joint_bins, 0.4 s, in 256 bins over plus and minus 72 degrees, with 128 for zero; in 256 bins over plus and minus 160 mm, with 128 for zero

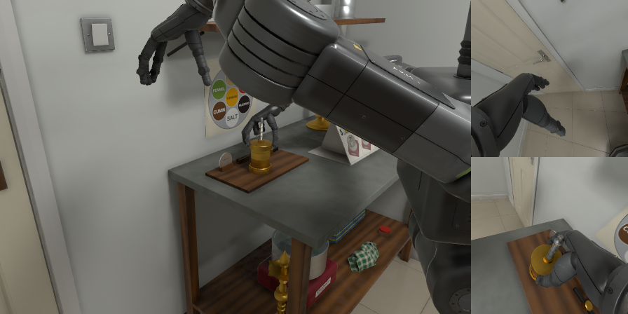R joints 108 86 -117 91 -59 46 164, 446 -442 114, -8 35 -93, 98 21 0, 75, tips 16 3 124, 25 93 125, 8 93 125, -10 43 56, -22 42 51. L joints 120 18 -83 80 -100 93 -119, 531 31 410, 0 0 -100, -100 0 0, 96, tips 15 12 123, 21 -106 124, 4 -106 125, -13 -107 122, -28 -104 102. Torso joints 291. Base. Camera 251 674 530, 23 -89 -38, -97 -25 0

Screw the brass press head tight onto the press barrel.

128 128 128 128 128 128 128 250 127 117 127 128 136 128 127 137 128 128 126 130 128 128 130 128 128 128 128 128 128 128 255 128 128 128 128 128 128 128 128 128 128 128 128 128 128 128 128 128 128 128
